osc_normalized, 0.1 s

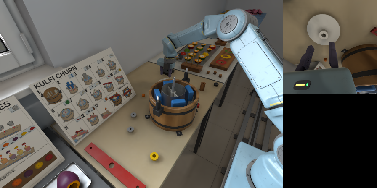R 624 -307 81, 0 0 -100, -100 0 0, 45. Base. Camera 244 393 564, 52 -59 -62, -78 -62 -6

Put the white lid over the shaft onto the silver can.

[0.004, -0.002, -0.003, 0.000, 0.000, 0.000, -0.24, 0.000, 0.000, 0.000]
